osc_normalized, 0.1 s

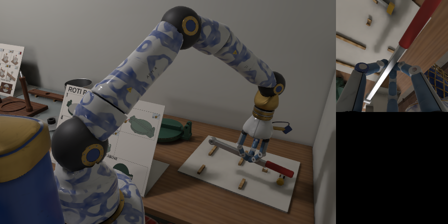R 372 -409 118, -3 10 -99, -92 39 7, 7, tips 0 -18 146, 4 6 145, -6 6 143. Base. Camera -388 -242 640, 89 12 -44, 14 -99 1

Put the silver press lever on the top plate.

[0.013, 0.018, 0.001, -0.003, -0.006, 0.041, 0.79, 0.000, 0.000, 0.000, 0.000, 0.000, 0.000, 0.000, 0.000, 0.000, 0.000, 0.000, 0.000]
